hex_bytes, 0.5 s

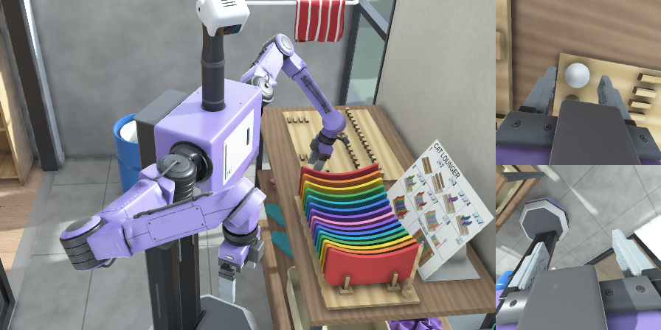R 10 825 734, 0 100 0, -41 0 -91, 94. L 300 1180 1629, -26 97 -3, -12 0 99, 62. Base. Camera 1244, 2 59 81, 100 -4 0

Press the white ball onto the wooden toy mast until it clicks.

80080080080080080000079D7FB9767FB7EC7FE574800800800
